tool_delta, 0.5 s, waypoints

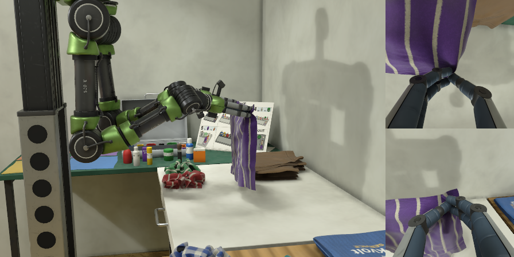R 184 191 1439, 96 24 14, 14 0 -99, 0, tips 0 -5 145, 12 2 146, -12 6 147. L 152 189 1665, 96 25 13, -14 0 99, 0, tips 0 5 145, 12 -4 145, -12 -6 146. Base. Camera 1326, 0 17 99, 100 2 0

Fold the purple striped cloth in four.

R500499500500500500500t500531478i500476485m500474484 L500501500t500469479i500520488m500526485 B481413501
